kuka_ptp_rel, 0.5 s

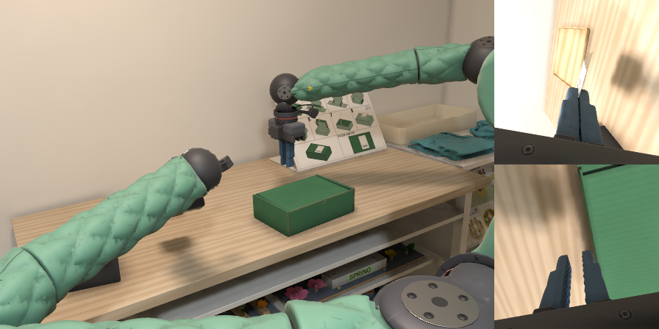R joints 116 30 -114 87 -68 81 -43, 868 -116 127, 2 0 -100, -100 -6 -2, 15. L joints 94 67 -83 132 44 -67 -23, 746 269 172, 86 -11 -50, -50 6 -87, 0. Torso joints 468. Base. Camera -189 614 566, 82 -47 -33, -51 -86 -5

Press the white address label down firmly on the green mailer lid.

R: PTP_REL {A1 0.00, A2 -0.12, A3 -0.70, A4 0.36, A5 -0.01, A6 -0.81, A7 0.18}
L: PTP_REL {A1 -0.97, A2 -17.07, A3 -0.01, A4 -0.67, A5 -6.11, A6 -16.06, A7 12.52}
SET_torso({t1 8.2})
SET_base({forward -0.1, left 0.1, turn_left 0.04})
